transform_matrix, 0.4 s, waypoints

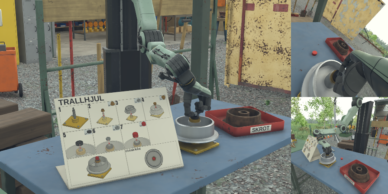R 593 104 126, -2 3 -100, -42 91 3, 6, tips 22 37 128, 24 72 130, 8 52 87, -13 48 77. Base. Camera 2029 -529 614, -93 27 -25, 28 96 0
matrix: -0.907 -0.422 -0.016 0.593 -0.422 0.906 0.030 0.104 0.002 0.034 -0.999 0.126; gripper: 0.006; thumb: 0.022 0.037 0.128; index: 0.024 0.072 0.130; middle: 0.008 0.052 0.087; ring: -0.013 0.048 0.077
base: 0.000 0.000 0.000

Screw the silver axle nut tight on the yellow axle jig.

matrix: -0.988 0.153 0.008 0.594 0.154 0.987 0.038 0.103 -0.002 0.039 -0.999 0.126; gripper: 0.000; thumb: 0.023 0.047 0.125; index: 0.026 0.061 0.125; middle: 0.008 0.052 0.080; ring: -0.013 0.049 0.072
base: 0.001 0.000 0.001
